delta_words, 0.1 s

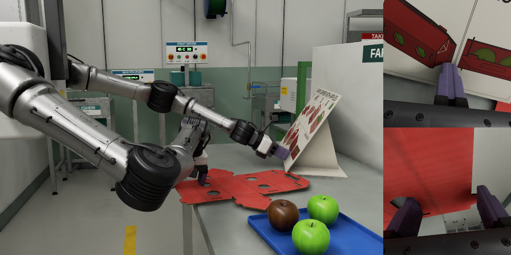R -21 340 954, -14 96 24, -96 -7 -27, 81. L 333 317 1165, 89 45 -8, -9 0 -100, 0. Base. Camera 1209, 0 18 98, 100 2 0

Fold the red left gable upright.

R left 4 down 6 near 6 tipnear 1 cw 1 tipleft 1 close 1 L left 2 down 1 near 2 tipaway 0 B500500500
